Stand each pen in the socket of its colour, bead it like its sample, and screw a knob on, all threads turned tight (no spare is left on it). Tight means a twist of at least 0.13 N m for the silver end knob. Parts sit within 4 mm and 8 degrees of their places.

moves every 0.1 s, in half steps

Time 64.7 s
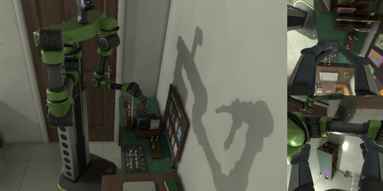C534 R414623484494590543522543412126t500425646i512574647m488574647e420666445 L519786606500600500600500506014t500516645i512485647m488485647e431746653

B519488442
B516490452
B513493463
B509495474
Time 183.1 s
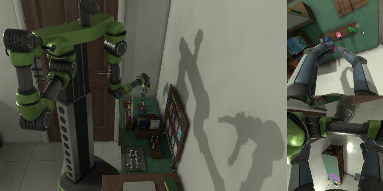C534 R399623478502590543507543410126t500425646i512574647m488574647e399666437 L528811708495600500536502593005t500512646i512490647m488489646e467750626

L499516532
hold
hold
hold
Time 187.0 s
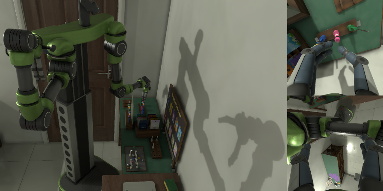C534 R399623478502590543507543410126t500425646i512574647m488574647e399666437 L532818707497600499532502595012t500516646i512486647m488486647e470749629

L530436376476462496500
L509432353468452493500
L500434339465448491500
L503442331461446490500
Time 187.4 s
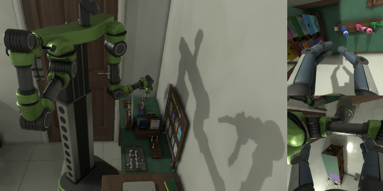C534 R399623478502590543507543410126t500425646i512574647m488574647e399666437 L535808684503599484508516598012t500516646i512486647m488486647e465750623

L507450327461446490500
L512458325461446490500
L513466323462446492500
L511474322462444492500
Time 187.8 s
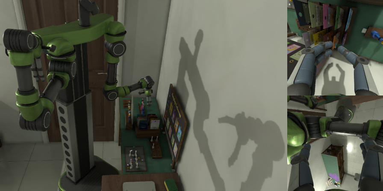C534 R399623477502590543507543410126t500425646i512574647m488574647e399666437 L538801656516593468482535592012t500516646i512486647m488486647e457749618

L508480320463442495500
L502488318465440500500
L496498317468436504500
L487514318472432510500
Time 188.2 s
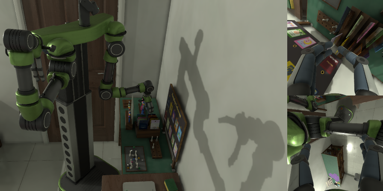C534 R399623477502590543507543410126t500425646i512574647m488574647e399666437 L539799627529587460454549574012t500516646i512486647m488486647e448748618

L477532320478428517500
L469550328484424522500
L461570337493424525500
L460588346503424529500
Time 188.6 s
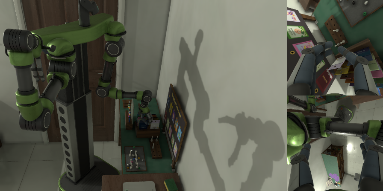C534 R399623477502590543507543410126t500425646i512574647m488574647e399666437 L535807600535588467425547545012t500516646i512486647m488486647e443747625

L460600350511426531500
L463604349515430535500
L464598345518434538500
L461582344517442546500
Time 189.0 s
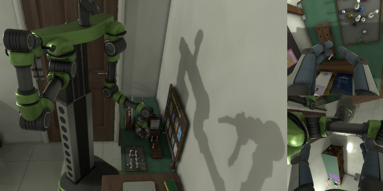C534 R399623477502590543507543410126t500425646i512574647m488574647e399666437 L529823577527595488406529516012t500516646i512486647m488486647e456749627

L453564345514450554500
L456552370508462551500
L465554413506476537500
L479548454501488522500
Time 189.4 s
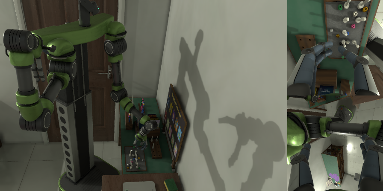C534 R399623477502590543507543410126t500425646i512574647m488574647e399666437 L523832557505600498400505498012t500516646i512486647m488486647e474749614

hold
hold
hold
hold
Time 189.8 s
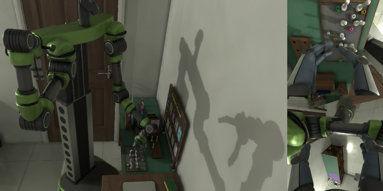C534 R399623478502590543507543410126t500425646i512574647m488574647e399666437 L521835556502600497400502497012t500516646i512486647m488486647e477748611

hold
hold
hold
L499510502499498497500
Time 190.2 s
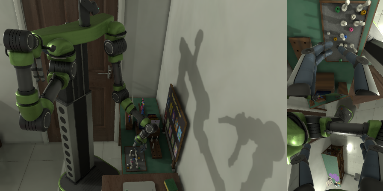C534 R399623477502590543507543410126t500425646i512574647m488574647e399666437 L522835556502600497400502497012t500516646i512486647m488486647e477748611

L497520501
L496538500
L498550499501498498500
L500556500
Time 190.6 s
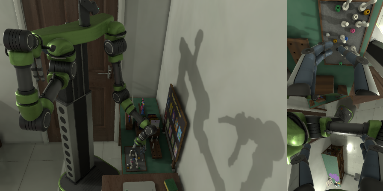C534 R399623478502590543507543410126t500425646i512574647m488574647e399666437 L521841556503600497400503495012t500516646i512486647m488486647e478748610

L499554502
L499538502
L498520504
hold
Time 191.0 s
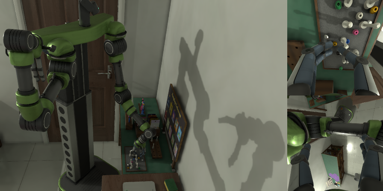C534 R399623477502590543507543410126t500425646i512574647m488574647e399666437 L521847555503600497400503495012t500516646i512486647m488486647e481747607

hold
hold
hold
L501506503
L501512503499500502500
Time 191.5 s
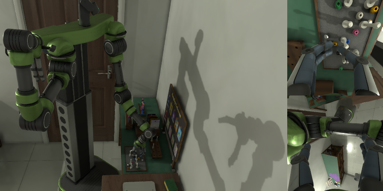C534 R399623477502590543507543410126t500425646i512574647m488574647e399666437 L521848556503600497400503495012t500516646i512486647m488486647e481747607

L500518504
L498522504498500504500
L498526504
L499526502
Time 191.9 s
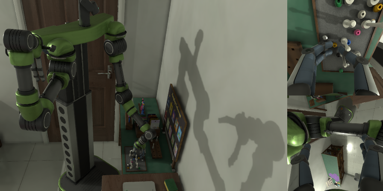C534 R399623477502590543507543410126t500425646i512574647m488574647e399666437 L521851556502600497400502495012t500516646i512486647m488486647e484746605

L499526502
L499524502
L499516502
L499508502
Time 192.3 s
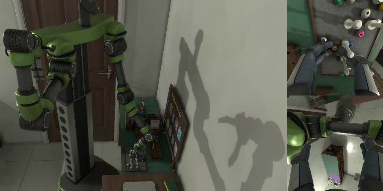C534 R399623477502590543507543410126t500425646i512574647m488574647e399666437 L521855556502600497400502495012t500516646i512486647m488486647e487745603

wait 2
Lt500501500
hold
Lt500496500i500505500m500504500
Lm500505500
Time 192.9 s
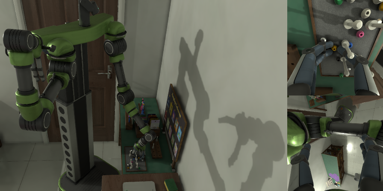C534 R399623477502590543507543410126t500425646i512574647m488574647e399666437 L521855556501600497400501495011t500515645i512487647m488487647e487745602

Lt500495500i500506500m500505500
Lt500494500i500506500m500505500
Lt500499500i500506500m500501500
Lt500497499i500502499m500501499
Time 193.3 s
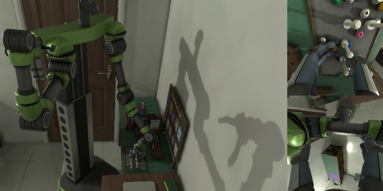C534 R399623477502590543507543410126t500425646i512574647m488574647e399666437 L521855556501600497400501495005t500513647i512492648m488491647e487745602

L501502503t500497498i500501498
L501488503
L501472503i500500499
L498456504
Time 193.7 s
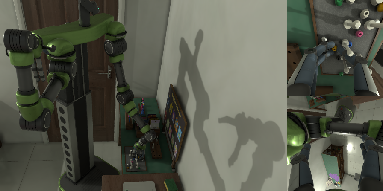C534 R400623477502590543507543410126t500425646i512574647m488574647e399666437 L521854556501600497400501495005t500513646i512491647m488490647e486745603

L498444504
L498426504
L500408504
L506394516502500496500
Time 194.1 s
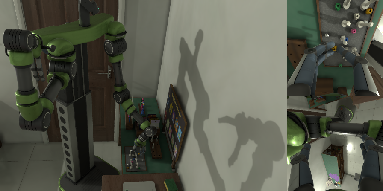C534 R399623477502590543507543410126t500425646i512574647m488574647e399666437 L521841556502600497400502495005t500513645i512490647m488490647e480747609

L515390537503498493500
L527402579498498484500
L537420622490498478500
L540432656474508469500
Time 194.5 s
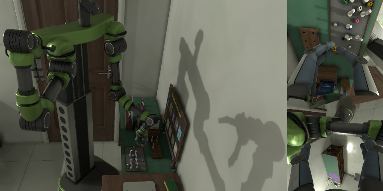C534 R399623477502590543507543410126t500425646i512574647m488574647e399666437 L526826568510599494401510494005t500513645i512490647m488490647e470749618

L539434672460518461500
L537426673457530453500
L536416665459536448500
L535410661474538445500
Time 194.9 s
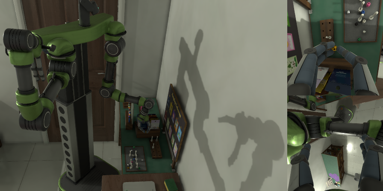C534 R399623478502590543507543410126t500425646i512574647m488574647e399666437 L533814593530590468406533504005t500512645i512490647m488490647e450749626

L535410661488536447500
L530420668505534454500
L527432675516528463500
L520450683524522475500
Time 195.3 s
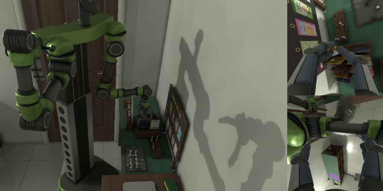C534 R399623477502590543507543410126t500425646i512574647m488574647e399666437 L538802618545581461418554520005t500512645i512490647m488490647e443747619

L514464686528516486500
L506480690532512496500
L499492689533506505500
L492506690530500515500
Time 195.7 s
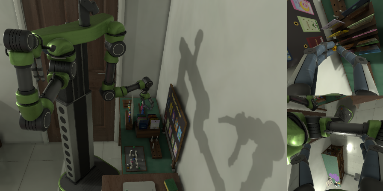C534 R399623477502590543507543410126t500425646i512574647m488574647e399666437 L540798647545585471422553533005t500512645i512490647m488490647e452749616

L486514690529496523500
L480522687526492531500
L476528688524488534500
L470532685521486542500
